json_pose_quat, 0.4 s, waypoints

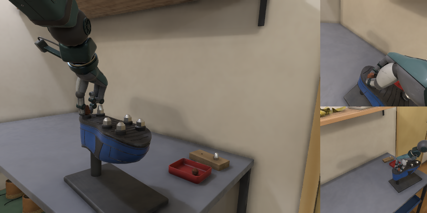R 348 424 207, -15 26 -95, 86 52 0, 5, tips 16 32 125, 15 60 126, 6 43 70. Base. Camera 209 -186 328, 51 84 -17, 86 -51 4
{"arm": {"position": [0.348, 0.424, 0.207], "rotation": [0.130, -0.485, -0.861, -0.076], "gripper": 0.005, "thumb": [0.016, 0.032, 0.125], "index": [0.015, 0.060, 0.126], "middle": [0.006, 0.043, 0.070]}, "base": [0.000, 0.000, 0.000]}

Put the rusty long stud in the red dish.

{"arm": {"position": [0.346, 0.425, 0.208], "rotation": [-0.018, -0.284, -0.959, 0.003], "gripper": 0.000, "thumb": [0.016, 0.042, 0.122], "index": [0.017, 0.050, 0.122], "middle": [0.006, 0.044, 0.066]}}
